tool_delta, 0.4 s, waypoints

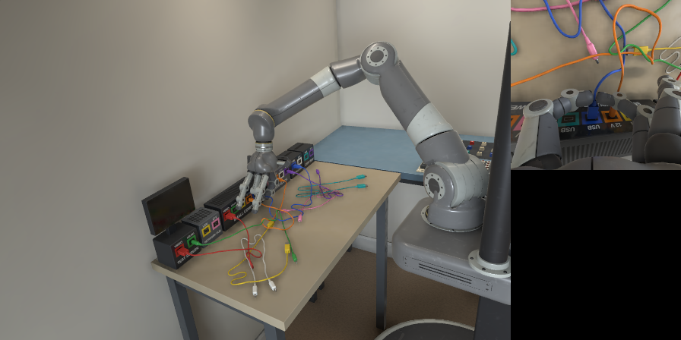R -47 611 1147, -11 98 -17, -51 -21 -83, 3, tips 0 -16 157, 30 110 168, 0 10 158, -30 113 166. Base. Camera 653, -5 40 92, 99 13 0

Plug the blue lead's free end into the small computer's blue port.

R515505480500501500521t500491501i500514489m500513502r500512492
